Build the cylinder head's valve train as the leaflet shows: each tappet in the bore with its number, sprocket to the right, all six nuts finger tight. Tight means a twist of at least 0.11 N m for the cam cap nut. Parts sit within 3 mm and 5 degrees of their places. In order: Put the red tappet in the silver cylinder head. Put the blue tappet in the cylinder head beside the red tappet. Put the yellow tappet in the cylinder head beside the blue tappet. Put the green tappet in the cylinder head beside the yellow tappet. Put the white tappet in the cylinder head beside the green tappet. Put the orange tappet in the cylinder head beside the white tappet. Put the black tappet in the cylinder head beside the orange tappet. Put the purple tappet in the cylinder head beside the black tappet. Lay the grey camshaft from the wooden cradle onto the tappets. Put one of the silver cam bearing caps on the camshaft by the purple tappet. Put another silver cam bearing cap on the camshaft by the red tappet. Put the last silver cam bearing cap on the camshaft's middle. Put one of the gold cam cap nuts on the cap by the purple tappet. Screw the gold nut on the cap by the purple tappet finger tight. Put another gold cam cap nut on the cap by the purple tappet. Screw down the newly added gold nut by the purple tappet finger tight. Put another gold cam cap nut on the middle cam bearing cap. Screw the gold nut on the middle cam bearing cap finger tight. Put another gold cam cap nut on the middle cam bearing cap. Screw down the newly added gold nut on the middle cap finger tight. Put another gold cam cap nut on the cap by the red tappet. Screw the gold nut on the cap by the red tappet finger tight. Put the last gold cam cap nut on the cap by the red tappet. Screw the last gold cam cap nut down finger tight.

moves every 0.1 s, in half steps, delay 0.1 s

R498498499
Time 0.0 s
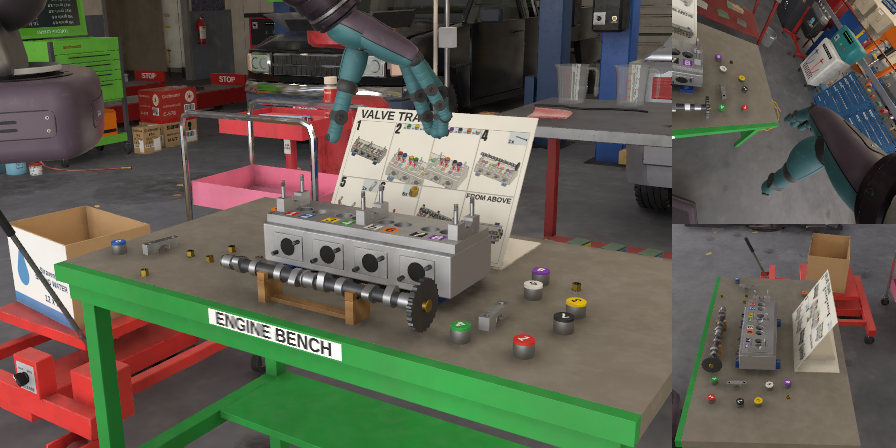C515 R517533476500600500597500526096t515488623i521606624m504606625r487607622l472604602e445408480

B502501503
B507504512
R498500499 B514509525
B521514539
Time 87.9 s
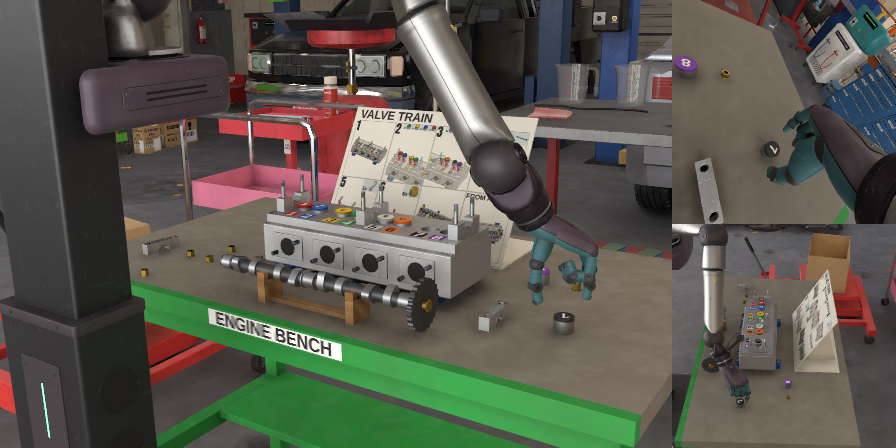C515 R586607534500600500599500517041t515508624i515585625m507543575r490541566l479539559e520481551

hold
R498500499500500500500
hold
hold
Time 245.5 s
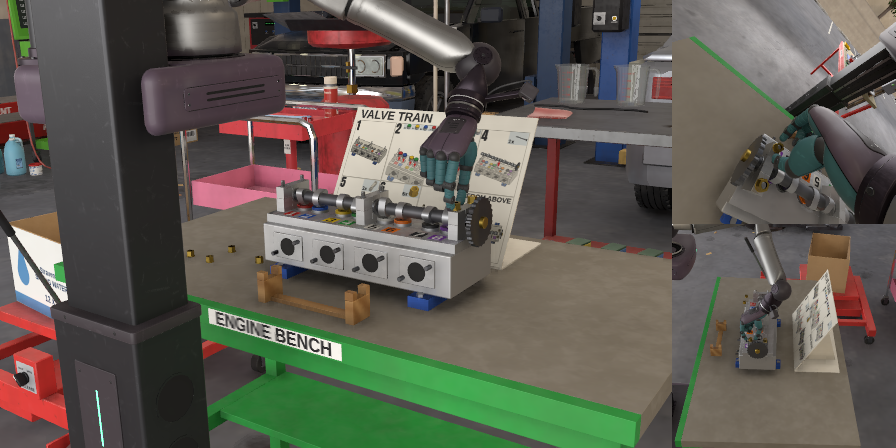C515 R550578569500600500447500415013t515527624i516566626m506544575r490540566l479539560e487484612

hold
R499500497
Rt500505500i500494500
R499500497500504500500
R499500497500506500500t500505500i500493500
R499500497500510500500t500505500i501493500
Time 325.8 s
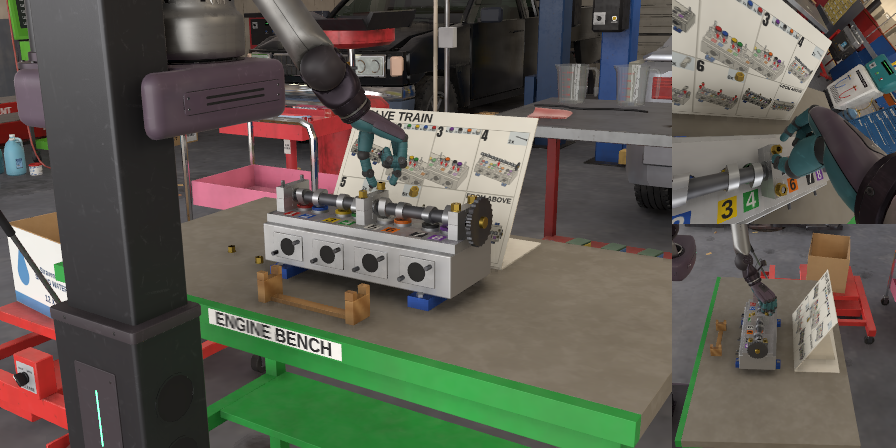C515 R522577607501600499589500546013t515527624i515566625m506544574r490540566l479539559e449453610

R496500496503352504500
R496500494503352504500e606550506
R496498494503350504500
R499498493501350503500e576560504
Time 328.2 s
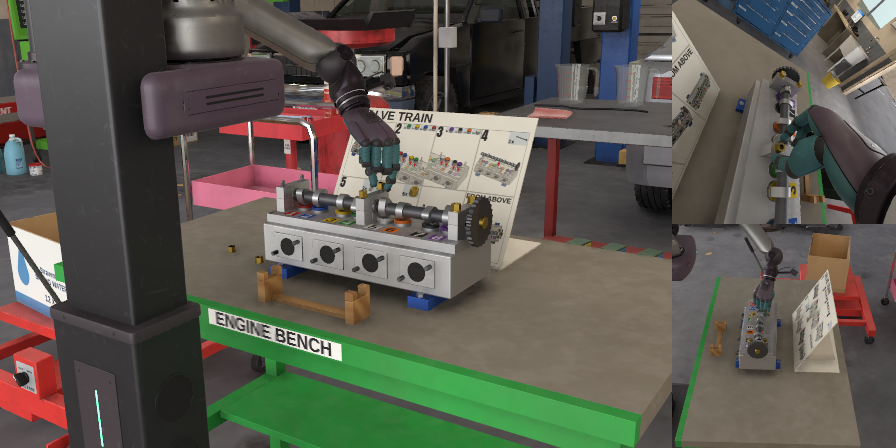C515 R521578607499600500562500422013t515527624i515566625m506544574r490540566l479539559e429481614

hold
hold
R500498496
hold
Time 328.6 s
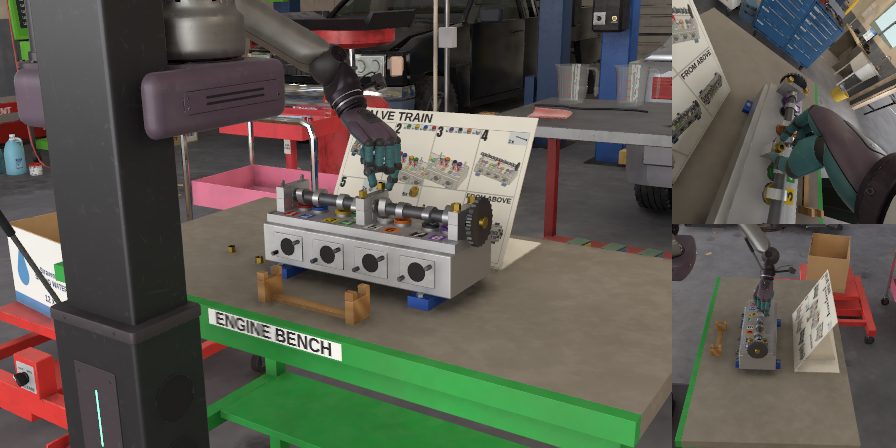C515 R521578607500600499569500427013t515527624i515566625m506544574r490540566l479539559e426479613

Rt500505500i500495500
R501500498500502500500
R501500498500506500500t500505500i501495500
R501500498500510500500t500504500i501494500
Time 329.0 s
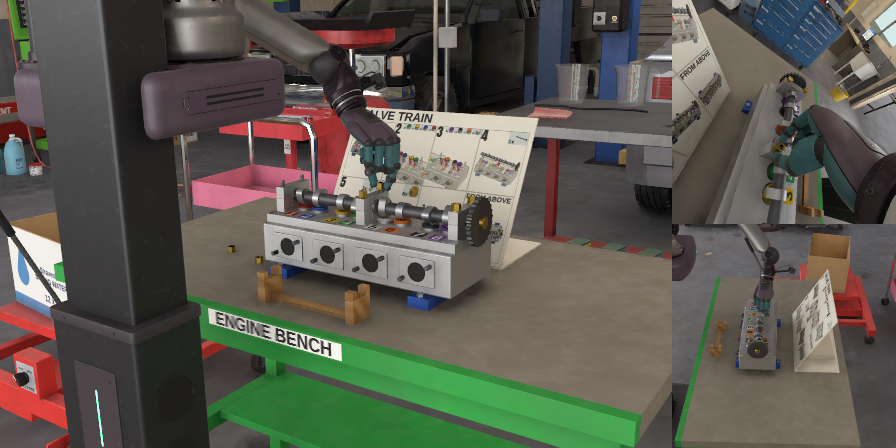C515 R521578607500600500568499427007t515531624i515562626m506544574r490540566l479539559e426479613

R502498496502516501500t500504500
R500498496502524501500t500504500
R500500496500536500500t500502499i500496499
R499500497500550500500t500508497i501491497m500500498r500500498l500500499
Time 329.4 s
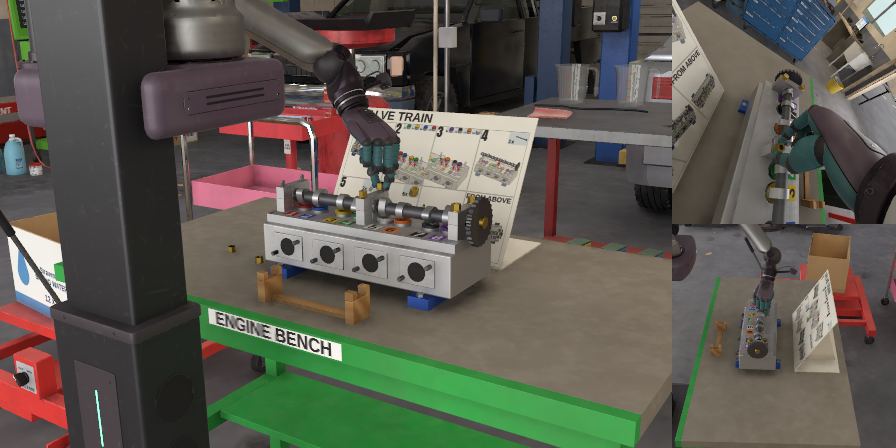C515 R521578607500600500560500420003t515533625i516559626m506544574r490540566l479539559e427480613

R501500498500572500500t501513496i502486495m500500497r500500497l501500497
R501500498500600500500t501514495i502486494
R501500498500624500500t502514496i502485495m500500497r500500497l501501497
R501500498500640500500m500500497r500500497l501501497
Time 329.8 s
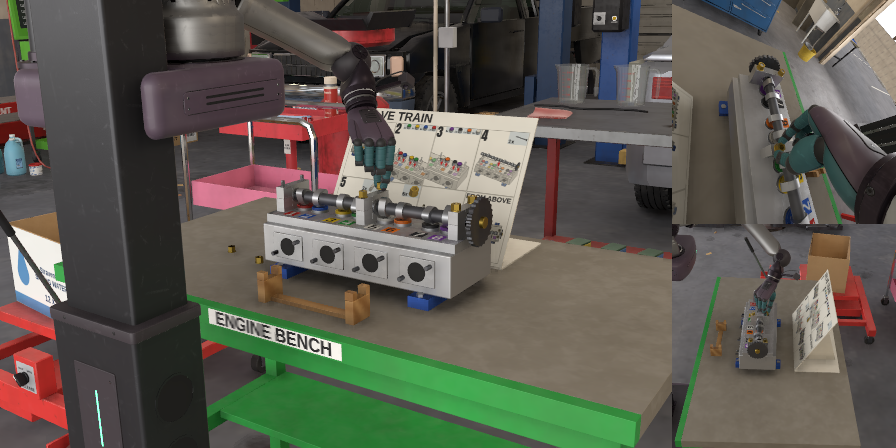C515 R521578607501600500521500402001t514534624i516558625m506544572r490540563l479539557e435484616

R501498498502646501500t503514496m500500497
R501498498502650501500m500500497r500500497l500500498
R501498498501650503500m500500497r500500497l500500498
R501500498501652503500
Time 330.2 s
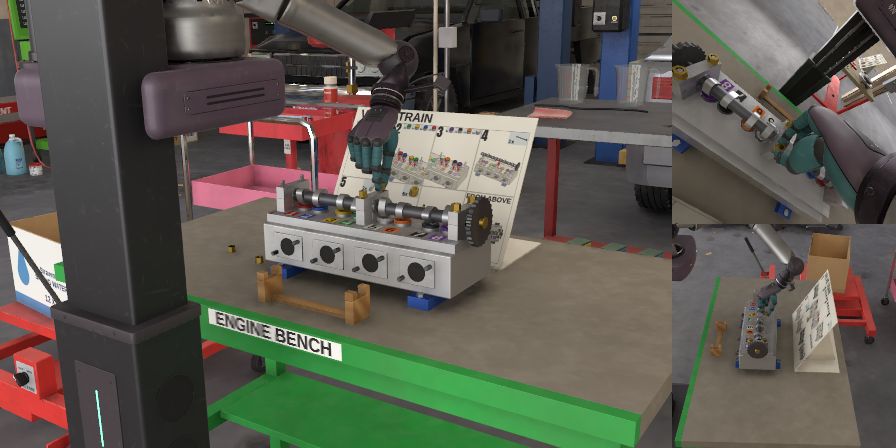C515 R521578607501600499442500419002t514534624i516558626m506544568r491540560l479540554e455485618

R501500498504652502500t504514495m500500497r500501498l500501498e602478483
R501500498502652501500
R501498498502652501500
R502498496502652501500m500501497r499501499l500501499
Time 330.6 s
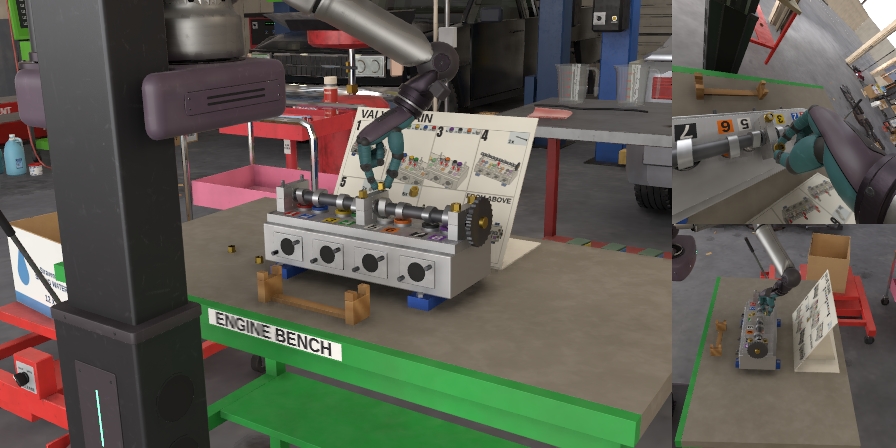C515 R521578607500600499400500491002t514534624i516558626m506544565r491541558l479541552e473481616

R502500496503652499500
R502500496503652499500e513448487
R502498496501654498500t503514496r500501499
R502498496501654498500
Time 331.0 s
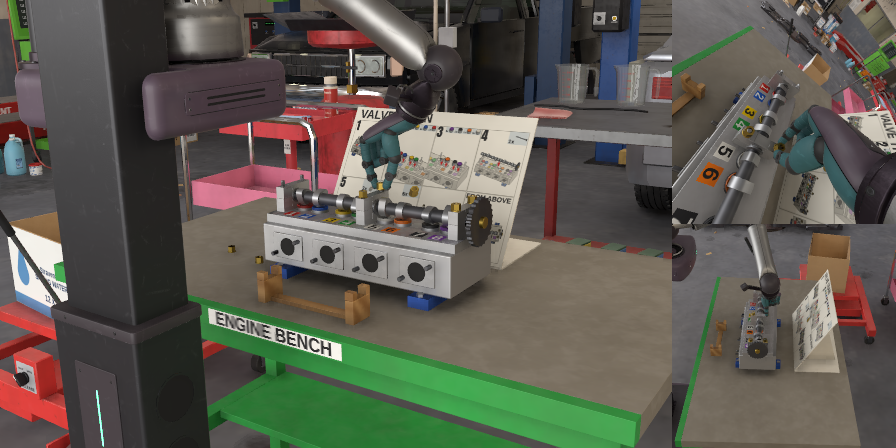C515 R521578608500600500428500570002t515534624i516558626m507545563r490541557l478541551e479473613

R500498496500652500500e462442495
R500500496500650500500
R500500496500650500500e425446499
R500500496501650498500
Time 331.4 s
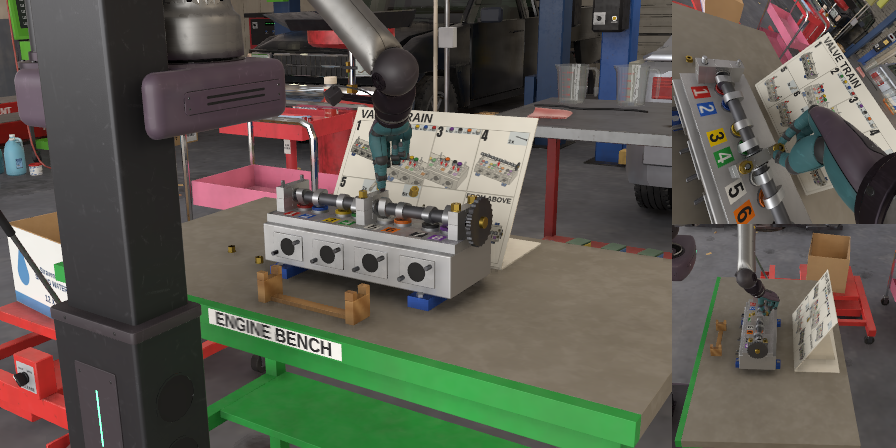C515 R521578608499600500507500600003t516534624i516557626m507545562r490542556l478541551e475464612

R498500495499652497500e391454495
R498498495498652499500
R498498495498652499500
R498500495500650500500
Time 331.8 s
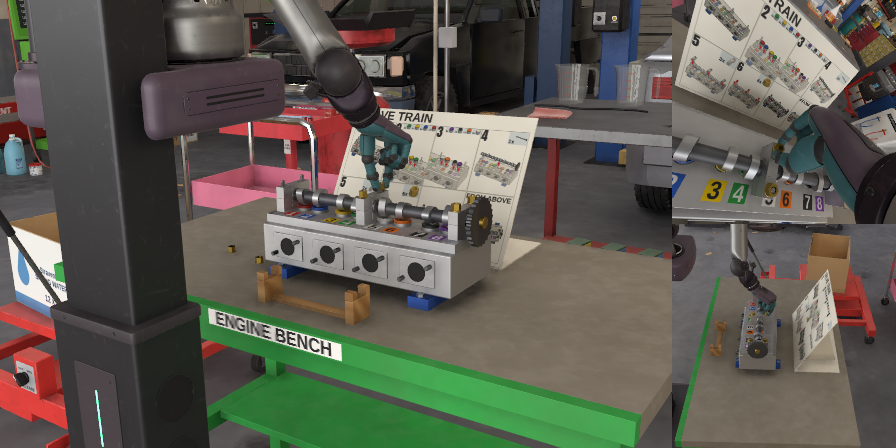C515 R522578608500600500581500559003t516533625i516557626m507545562r490542556l478541551e459455611

R497500496498650499500
R496500498500652500500t501515495i502488495r500501500e390550506
R496500498498652499500
R496500500498650499500
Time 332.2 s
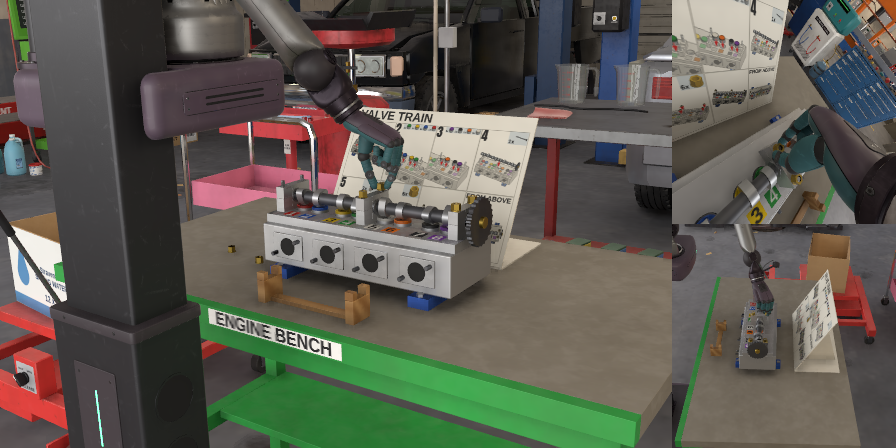C515 R522578607500600501597500477003t516533625i516557625m507545562r490542556l478541551e441456610

R497500501497650501500e514568525
R497500501497650501500
R500500500499648502500
R500500500499642502500
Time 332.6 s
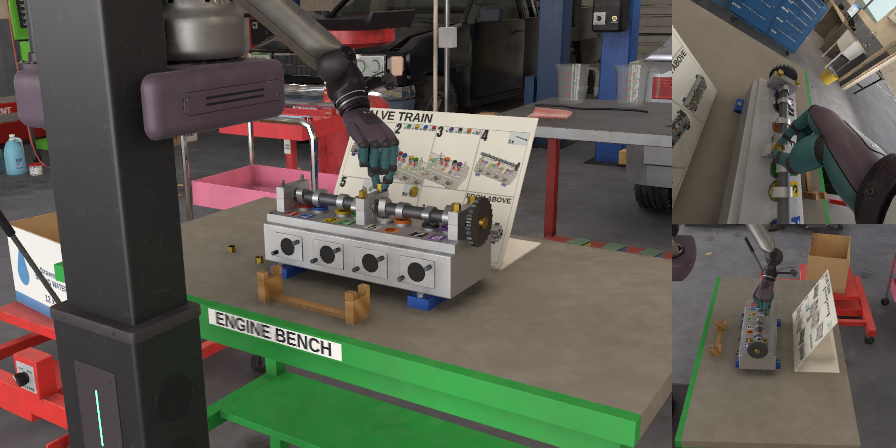C515 R521578607501600501545500411002t516534624i516557625m507545562r490543556l478541551e440467614

R503498499499626502500
R503498499499602502500
R503498499499570502500
R503498499499538502500
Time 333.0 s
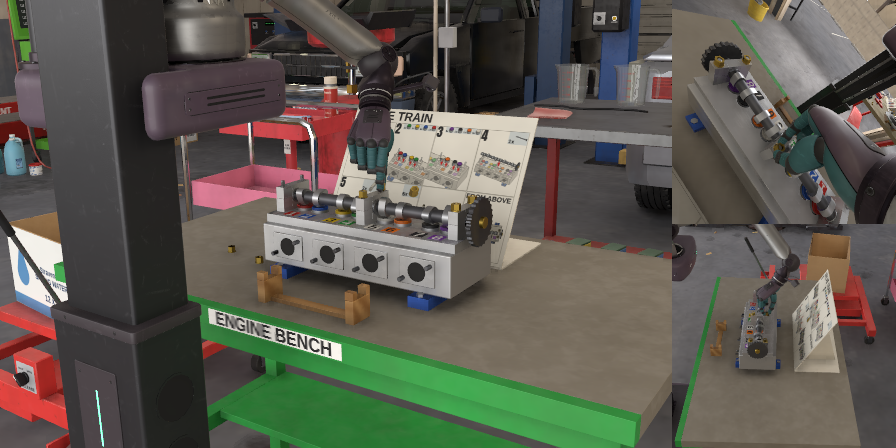C515 R521578607501600500477500403002t515534624i516558625m507545562r490543556l478541551e455472616

hold
hold
hold
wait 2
R501500498500498500500t501507498i501493498
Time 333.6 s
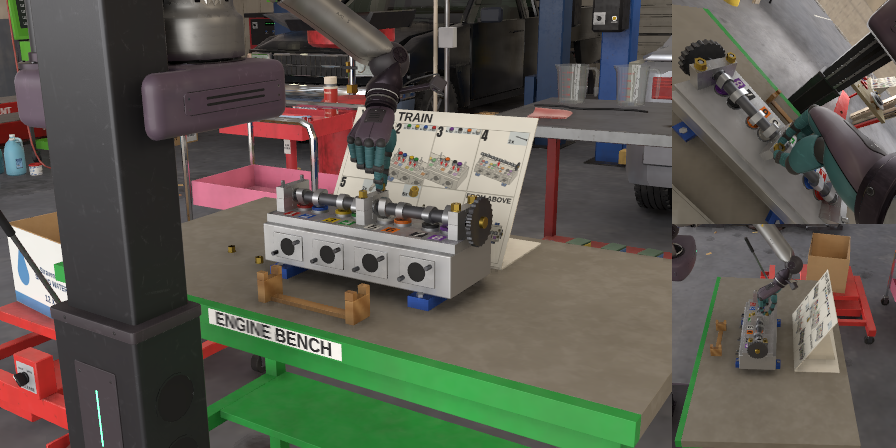C515 R521578607500600499467499406002t515534624i516558625m507545562r490543556l478541551e460473616

R501500498500492500500t501500500i500499500
R501498498500476500500t500498500i500502500
R499496497502454501500t500495500i499504500
R499494497502422501500t500493500i499507499m500500502r500499502l500499501
R500494496501392498500t500495500i499507499m500497504r500498504l501497503
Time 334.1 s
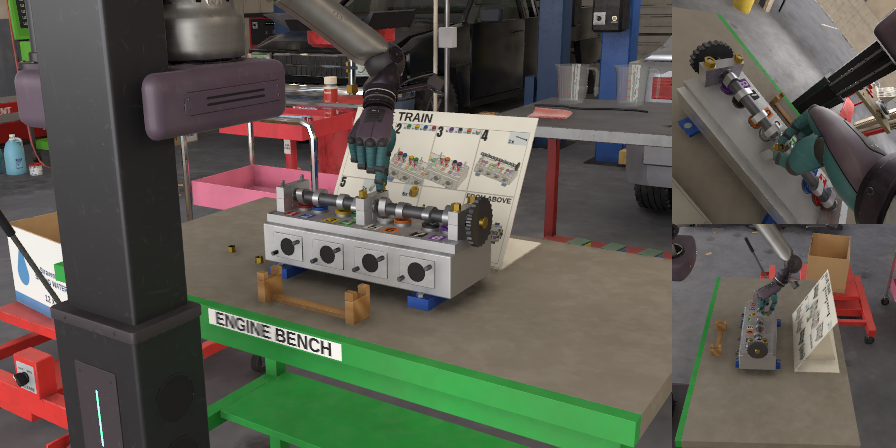C515 R521578608500600500478500403006t515532624i515561626m507545562r490543556l478541551e457473616

R500494496501370498500i500504500m500499505r500499503l500498505
R500496496501358498500m500499508r500499506
R500496496498352499500l500500502
R499498497498350499500r500499505l500501503
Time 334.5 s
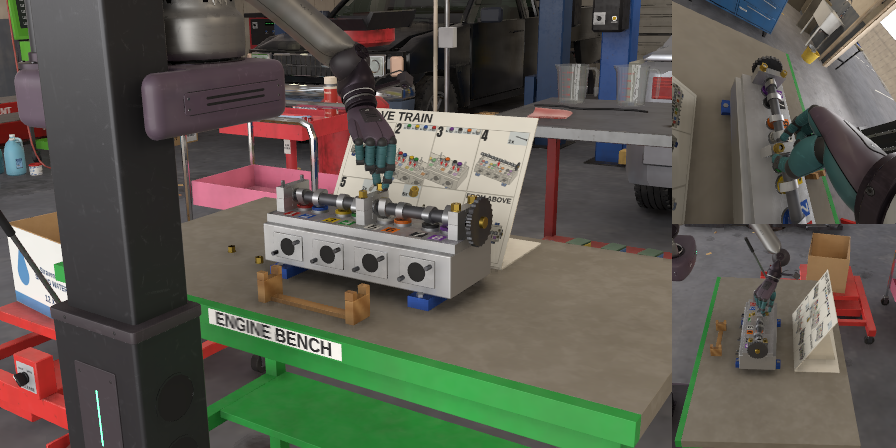C515 R521577607500600501542501409013t515527624i515567626m507543568r490541560l478539555e443467614

R499498497498350499500m500500502r500500502
R499498497501350498500m500500502r500500502l500500503
R500498496501350498500
R499498497501350498500e601458494
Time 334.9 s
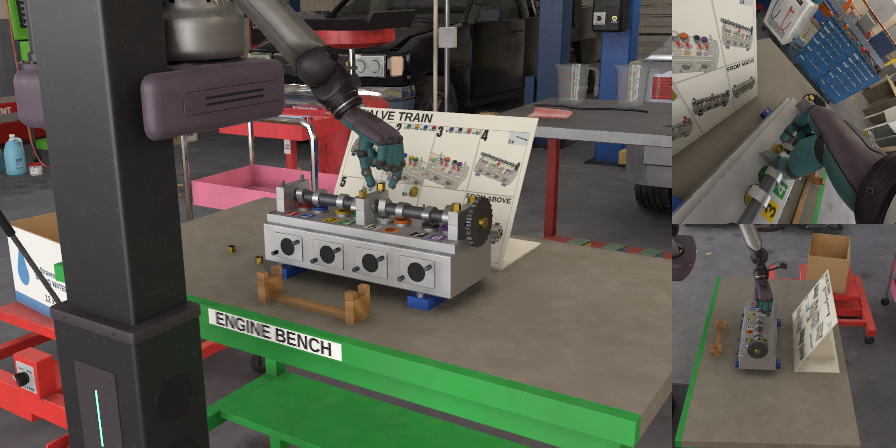C515 R522577607499600499596500472013t515527624i515567626m507543573r490541565l478540558e438458611

R496498498502350501500l501500501e619478499
R494500499502350501500
R493500496503352504500
R494500495503352504500e622532502
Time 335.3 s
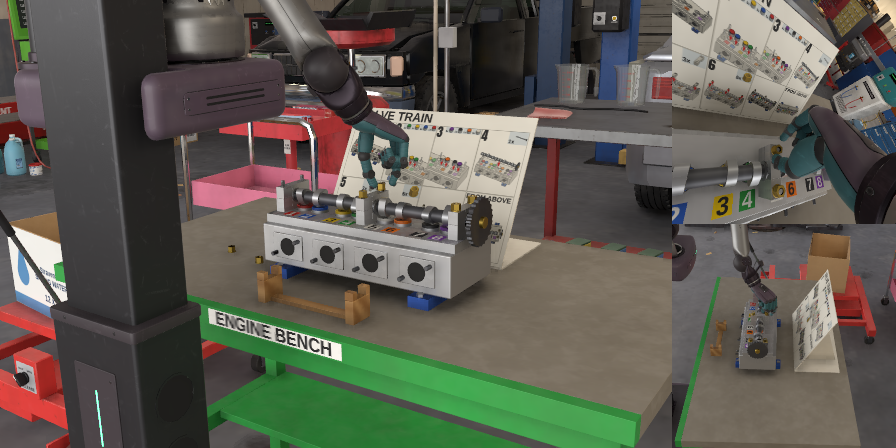C515 R522577608501600499584500554013t515527624i515567626m507543574r490541566l479539560e455453610

R496500494503352504500e608542502
R497500492501350503500
R499500493501350503500e577556502
R500498491501350503500
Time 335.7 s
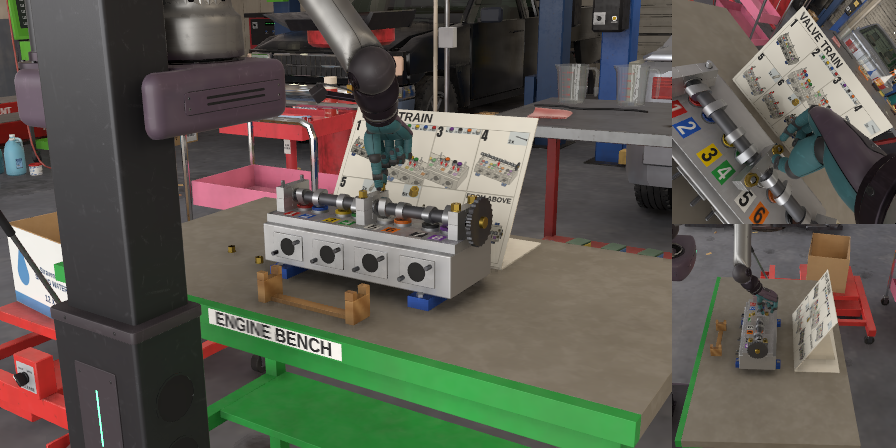C515 R521577608501600500515500599013t515527624i515567626m507543574r490541566l479539560e473459610

R500498491500350504500
R502500492499350502500e524560510
R502500492499352502500e506564514
R503500495499352502500
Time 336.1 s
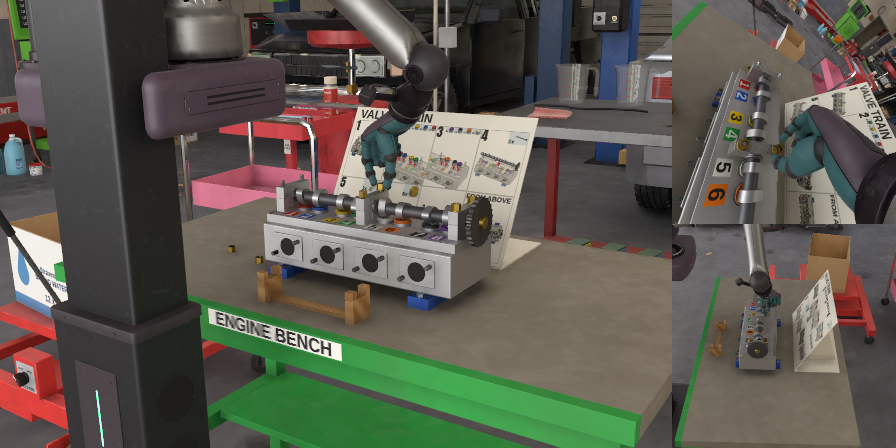C515 R521577608501600500435500576013t515527624i515567626m507543574r490541566l479539560e480467611

R503500495497352501500
R502500496497350501500
R502500496500350500500
R501500498500352500500
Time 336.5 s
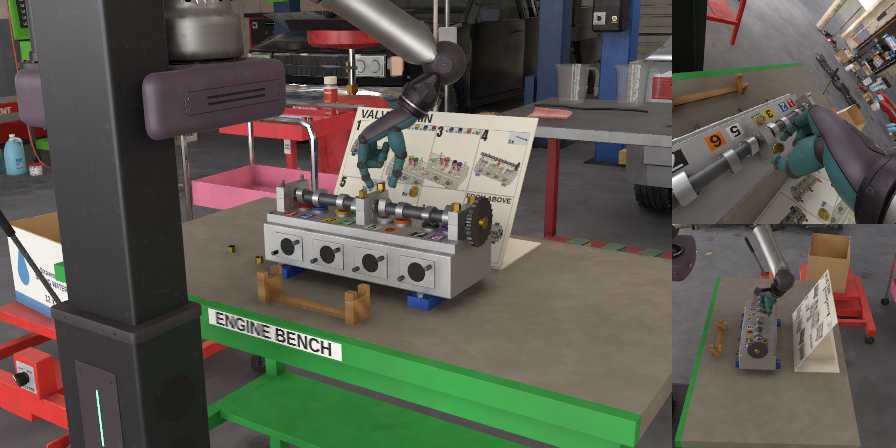C515 R521577607500600500400500502013t515527624i515567626m507543574r490541566l479539560e477476614

R501500498500352500500
R501502498498352499500
R501502498498350499500
R501504498498350499500e365512502
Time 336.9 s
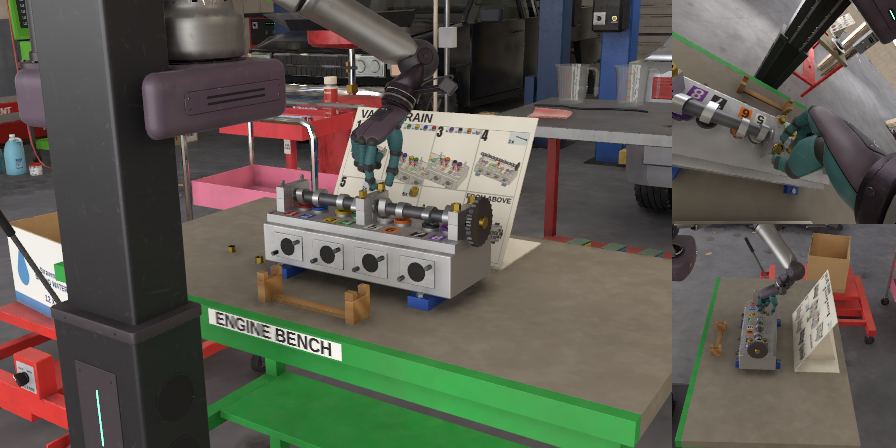C515 R521578607500600501433501426013t515527624i515567626m507543574r490541566l479539560e464480617

R501502498498350499500
R501500498498352499500
R501498498499354497500
R499498497501360498500
